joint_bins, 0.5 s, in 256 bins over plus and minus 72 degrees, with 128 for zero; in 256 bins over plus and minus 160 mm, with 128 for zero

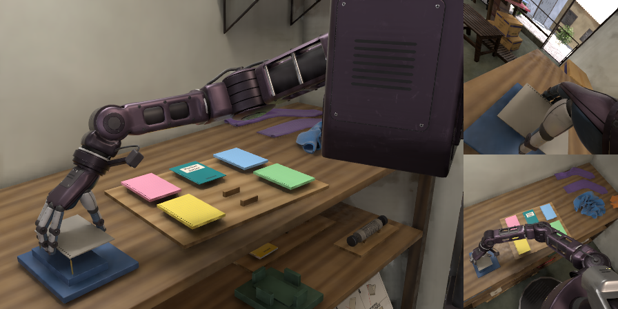R joints 61 9 -76 68 77 -53 -23, 516 120 63, -5 2 -100, 27 96 1, 81, tips 13 -8 104, 18 87 105, 3 86 105, -11 85 102, -23 81 89. Torso joints 699. Base. Camera -64 638 484, 45 -82 -35, -88 -47 0

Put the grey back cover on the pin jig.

127 128 128 126 129 129 125 210 128 128 128 128 128 128 128 128 128 128 128 128 128 128 128 128 128 128 128
